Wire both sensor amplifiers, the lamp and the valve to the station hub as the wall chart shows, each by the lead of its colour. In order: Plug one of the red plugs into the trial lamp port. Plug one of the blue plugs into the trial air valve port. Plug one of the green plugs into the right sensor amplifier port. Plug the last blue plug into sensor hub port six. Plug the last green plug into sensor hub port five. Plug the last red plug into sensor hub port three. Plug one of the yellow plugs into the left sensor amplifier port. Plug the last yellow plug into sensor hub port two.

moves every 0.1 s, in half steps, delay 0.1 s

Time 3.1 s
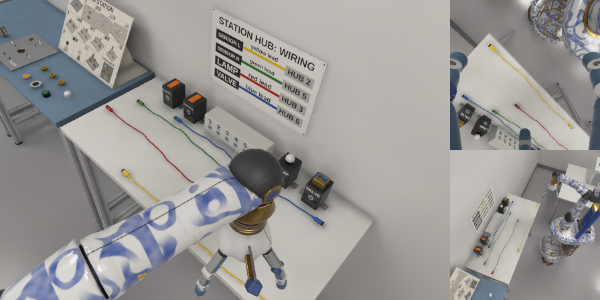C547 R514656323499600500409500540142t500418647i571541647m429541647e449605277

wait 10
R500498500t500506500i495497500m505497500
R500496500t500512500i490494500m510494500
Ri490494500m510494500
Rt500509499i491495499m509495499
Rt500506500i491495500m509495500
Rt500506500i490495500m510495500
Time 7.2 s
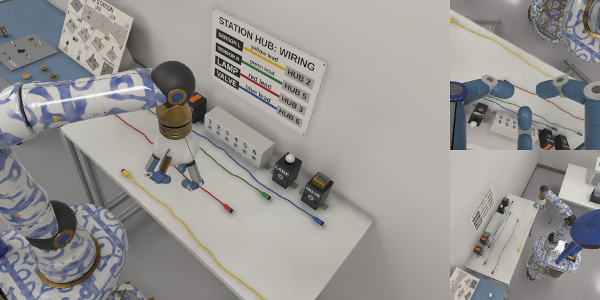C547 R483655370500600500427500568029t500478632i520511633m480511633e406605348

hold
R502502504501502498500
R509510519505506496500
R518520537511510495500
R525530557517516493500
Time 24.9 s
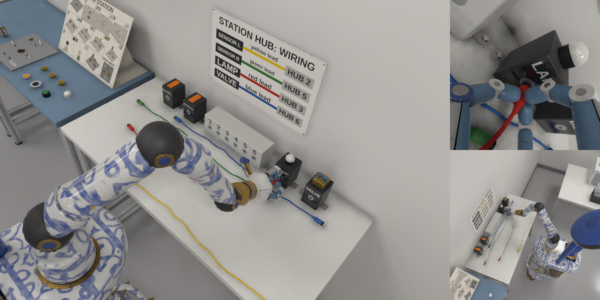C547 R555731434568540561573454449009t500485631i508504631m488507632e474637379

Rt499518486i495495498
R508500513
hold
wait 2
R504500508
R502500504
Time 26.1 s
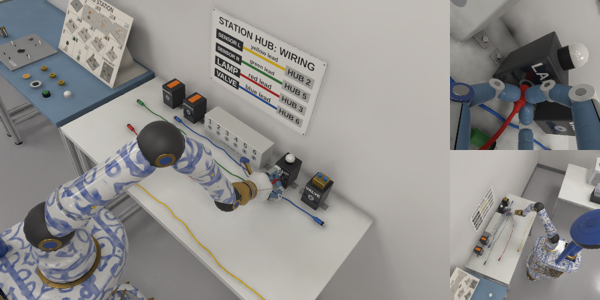C547 R555731434568539562573454449009t500485632i508504632m489508632e474637378

Rt500498500i502502500m498500500
Rt500497499i503502500m497500499
Rt500496499i504502500m497501499
Rt500497499i503501500m497501499
Rt500500501i503501500m498501500
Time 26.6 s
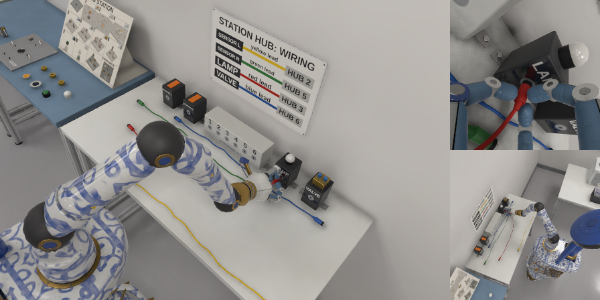C547 R555732434568540562573454449016t500481631i511506632m486509632e474637378

Ri504503501m499500501
hold
hold
hold
R498496499
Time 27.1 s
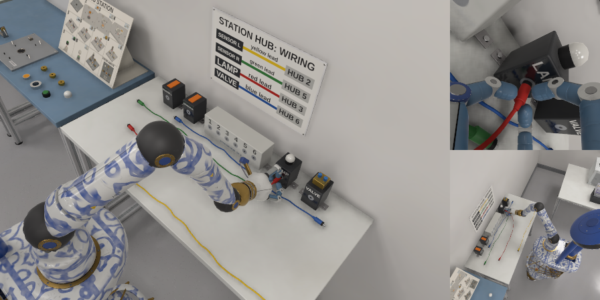C547 R555731434568540562573454449020t500481632i515509633m484509633e474637378

R495492497
R490482490499500502500
R487472483t500498500i503501500m498501500
R483460478497502500500t500496500i504502500m496502500
R481454474497506500500i504502500
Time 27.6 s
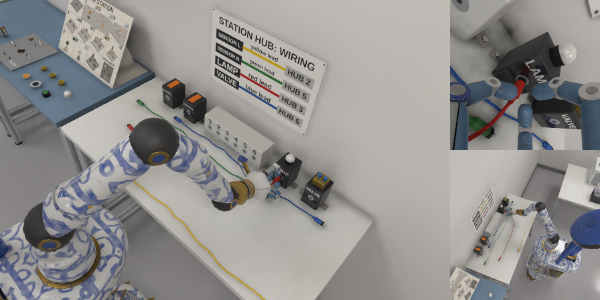C547 R553727431568540561573454449022t500481632i516509633m483510633e471633377

R486454475497512498500
R495460479497520493500t500498500i502501500
R505466486498526489500t500493500i506504500m494503500
R513468492499530484500t500489502i510506503m490506503
R516472494497532483500t500487507i514508509m486508509
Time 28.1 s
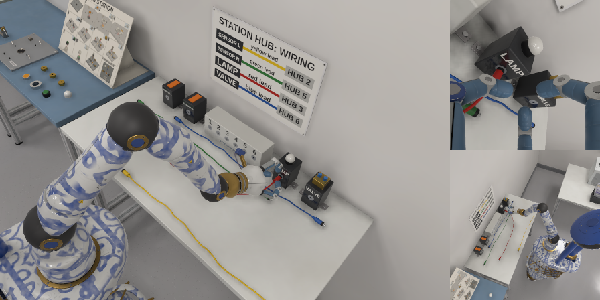C547 R551716425579538549561449439035t500474632i522513633m478512633e462625378

R518472496496534482500t500486513i514508513m486508513
R518472496494534481500t500490511
R518472496494534481500
R518472496493534483500t500497502
R518474496492532484500
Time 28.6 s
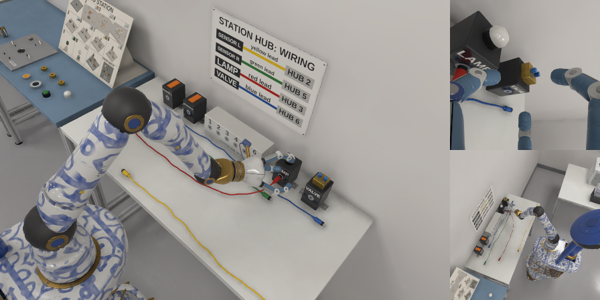C547 R556709423594525522533439428070t500458646i538522646m462522646e456625390

R516476494490532486500t500499499
R519476491490532490500
R515482486491530499500
R514486480491528506500t500499501
R513492472493526517500
